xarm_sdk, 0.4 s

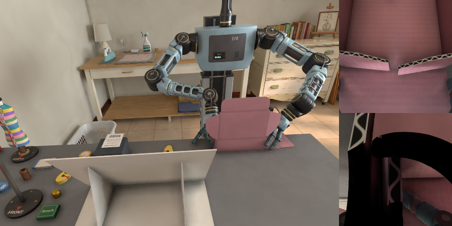R 517 -131 782, 63 0 -78, 1 100 0, 112, tips 19 -92 115, 19 96 112, -19 10 126, -19 -12 128. L 479 88 780, 2 -69 -72, -100 -1 -1, 112, tips 18 74 127, 19 -79 124, -19 -73 125, -19 70 127. Base. Camera 1236 -294 1332, -88 -3 -47, 0 100 -6
right.set_servo_cartesian([517.1, -130.7, 782.0, 179.6, 39.0, 179.2])
right.set_gripper_position(850)
right.move_thumb(18.6, -92.1, 115.0)
right.move_index(18.6, 95.6, 111.9)
right.move_middle(-18.6, 9.9, 126.4)
right.move_ring(-18.6, -11.8, 127.8)
left.set_servo_cartesian([479.2, 87.9, 780.2, -179.2, -44.0, -89.8])
left.set_gripper_position(850)
left.move_thumb(17.6, 74.2, 127.0)
left.move_index(18.6, -78.8, 124.3)
left.move_middle(-18.6, -73.4, 125.5)
left.move_ring(-18.6, 70.3, 127.1)
base.move(0.0, 0.0, 0.0)

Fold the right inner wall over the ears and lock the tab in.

right.set_servo_cartesian([517.1, -131.0, 783.1, 179.6, 39.1, 179.3])
right.move_thumb(18.7, -92.1, 115.1)
right.move_index(18.6, 95.4, 112.1)
right.move_middle(-18.6, 4.7, 124.2)
right.move_ring(-18.6, -7.2, 125.9)
left.set_servo_cartesian([480.1, 88.3, 774.7, -180.0, -43.8, -89.4])
left.move_thumb(17.6, 75.1, 126.3)
left.move_index(19.1, -71.8, 128.2)
left.move_middle(-19.6, -68.3, 127.9)
left.move_ring(-18.6, 61.9, 130.4)
base.move(-0.1, -0.1, 0.0)
